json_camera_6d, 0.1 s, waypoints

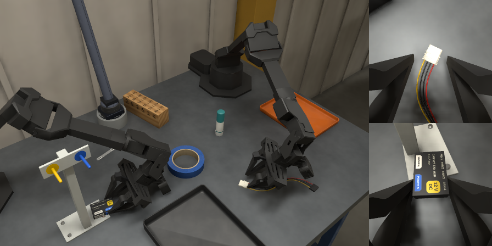R -196 217 910, -69 70 18, -42 -60 69, 39. L 185 158 955, -51 62 60, 4 -68 73, 42. Camera 777, 0 -75 -66
{"right": {"position": [-0.196, 0.217, 0.910], "rotation": [-0.589, -0.398, -0.704, -0.418, -0.595, 0.686], "gripper": 0.039}, "left": {"position": [0.185, 0.158, 0.955], "rotation": [-0.859, -0.395, -0.325, 0.037, -0.681, 0.731], "gripper": 0.042}}

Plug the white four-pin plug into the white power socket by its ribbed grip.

{"right": {"position": [-0.196, 0.217, 0.910], "rotation": [-0.594, -0.385, -0.706, -0.418, -0.602, 0.680], "gripper": 0.030}, "left": {"position": [0.187, 0.160, 0.955], "rotation": [-0.843, -0.487, -0.226, 0.193, -0.668, 0.719], "gripper": 0.041}}
